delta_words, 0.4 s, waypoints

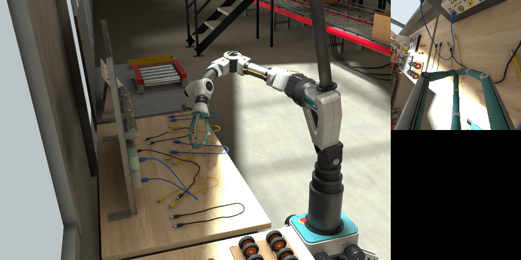R -54 853 1631, -17 67 -73, 15 75 65, 0, tips 0 -4 200, 5 4 200, -5 4 200. Base. Camera 986, -3 43 90, 100 7 0

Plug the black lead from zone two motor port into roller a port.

R left 13 down 79 near 89 ccw 1t500505498i493496498m507496498
